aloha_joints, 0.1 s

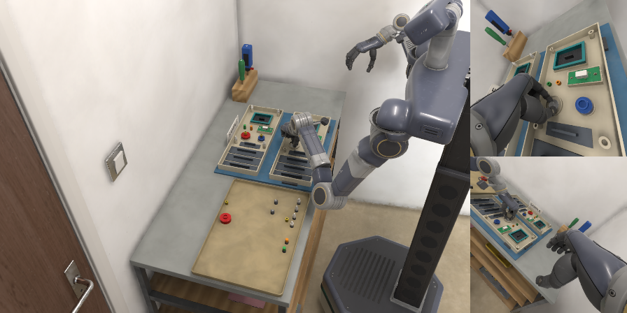R joints 89 47 -36 105 89 -108 -31, 353 -387 231, 11 22 -97, 84 50 21, 66, tips 14 6 125, 21 87 126, 4 87 125, -12 88 122, -28 89 109. L joints 17 31 -57 90 30 -66 -4, 485 -39 28, 4 -4 -100, -67 74 -6, 2, tips 15 -35 124, 16 -58 125, 7 -45 63, -10 -43 55, -22 -42 51. Torso joints 589. Base. Camera -84 1281 1228, 41 -63 -66, -86 -51 -5
[0.296, 0.542, -0.995, 1.575, 0.521, -1.157, -0.075, 0.02, 0.015, -0.035, 0.124, 0.016, -0.058, 0.125, 0.007, -0.045, 0.063, -0.010, -0.043, 0.055, -0.022, -0.042, 0.051, 1.553, 0.819, -0.632, 1.833, 1.548, -1.877, -0.535, 0.69, 0.014, 0.006, 0.125, 0.021, 0.087, 0.126, 0.004, 0.087, 0.125, -0.012, 0.088, 0.122, -0.028, 0.089, 0.109, 0.589, 0.000, 0.000, 0.000]

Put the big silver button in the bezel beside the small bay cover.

[0.295, 0.540, -0.996, 1.572, 0.518, -1.153, -0.076, 0.00, 0.016, -0.045, 0.121, 0.018, -0.048, 0.121, 0.007, -0.045, 0.063, -0.010, -0.044, 0.055, -0.022, -0.042, 0.051, 1.553, 0.819, -0.633, 1.833, 1.548, -1.877, -0.535, 0.69, 0.015, 0.006, 0.125, 0.021, 0.087, 0.126, 0.004, 0.087, 0.125, -0.012, 0.089, 0.122, -0.027, 0.090, 0.109, 0.589, 0.000, 0.000, 0.000]
